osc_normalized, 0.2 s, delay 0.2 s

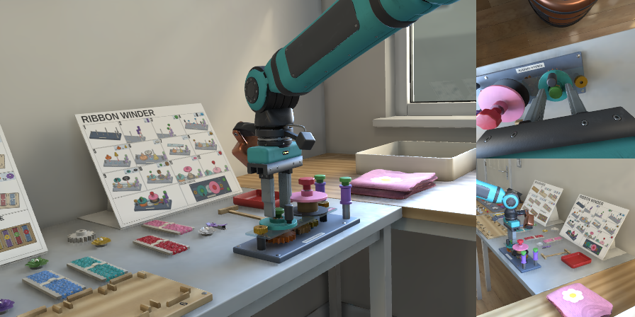R 557 -135 78, 0 0 -100, -9 100 0, 38. Camera -60 538 311, 72 -68 -15, -69 -72 -6

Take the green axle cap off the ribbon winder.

[0.000, 0.000, 0.000, 0.000, 0.000, 0.000, 1.00]
